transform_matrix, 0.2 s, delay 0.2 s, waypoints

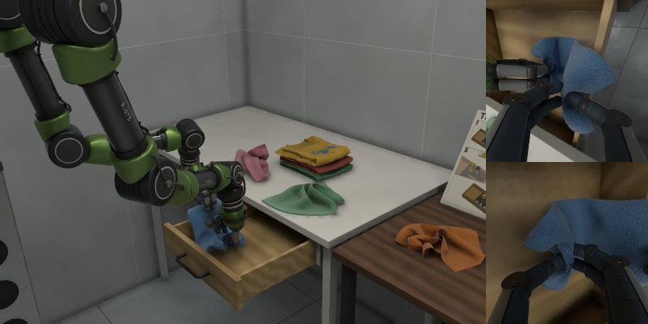R 505 19 713, 8 52 -85, 1 85 52, 2, tips 0 -8 141, 12 11 145, -12 12 145. L 505 106 780, 8 -44 -90, 0 90 -44, 3, tips 0 8 142, 12 -13 146, -12 -12 146. Base. Camera -199 -1039 1479, 55 74 -38, 79 -61 -5
right matrix: -0.997 0.005 0.081 0.505 0.047 0.851 0.522 0.019 -0.066 0.524 -0.849 0.713; gripper: 0.002; thumb: 0.000 -0.008 0.141; index: 0.012 0.011 0.145; middle: -0.012 0.012 0.145
left matrix: -0.997 0.000 0.075 0.505 -0.033 0.899 -0.438 0.106 -0.068 -0.439 -0.896 0.780; gripper: 0.003; thumb: 0.000 0.008 0.142; index: 0.012 -0.013 0.146; middle: -0.012 -0.012 0.146
base: 0.000 0.000 0.000

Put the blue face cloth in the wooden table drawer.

right matrix: -0.997 0.006 0.080 0.504 0.041 0.890 0.455 0.014 -0.068 0.457 -0.887 0.718; gripper: 0.000; thumb: 0.000 -0.012 0.143; index: 0.012 0.012 0.145
left matrix: -0.997 0.000 0.076 0.505 -0.034 0.893 -0.448 0.106 -0.068 -0.449 -0.891 0.780; gripper: 0.000; thumb: 0.000 -0.007 0.134; index: 0.012 0.004 0.138; middle: -0.012 0.004 0.139
